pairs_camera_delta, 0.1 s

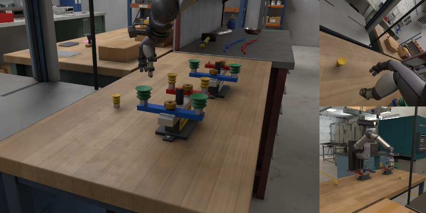R -36 -103 840, -1 93 37, -36 -35 86, 46, tips 13 10 105, 20 69 106, 5 69 105, -8 34 55. Base. Camera 1204, 2 -93 -37

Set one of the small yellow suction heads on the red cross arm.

position x=-44 y=+15 z=-5 rotation rx=+0.3 ry=-9.9 rz=-3.5 grip=+1 thumb thumb_x=+1 thumb_y=+0 thumb_z=+0 index index_x=+0 index_y=+1 index_z=+0 middle middle_x=+0 middle_y=+0 middle_z=+0 ring ring_x=+0 ring_y=+0 ring_z=-1 | base forward=+0 left=+0 turn_left=+0.0
